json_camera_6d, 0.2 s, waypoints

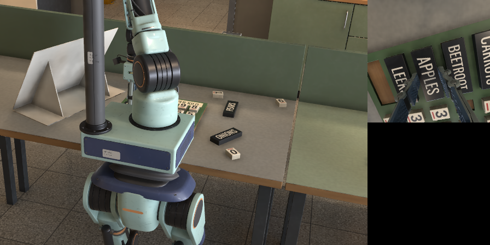R -187 -52 1881, -9 92 39, 25 -36 90, 43. Base. Camera 850, 6 -89 -45
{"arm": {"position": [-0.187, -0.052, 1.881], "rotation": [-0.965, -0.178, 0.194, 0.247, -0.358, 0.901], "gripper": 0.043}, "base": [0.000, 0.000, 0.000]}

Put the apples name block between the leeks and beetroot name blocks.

{"arm": {"position": [-0.190, -0.046, 1.881], "rotation": [-0.967, -0.155, 0.204, 0.251, -0.423, 0.870], "gripper": 0.034}, "base": [0.000, 0.000, 0.000]}
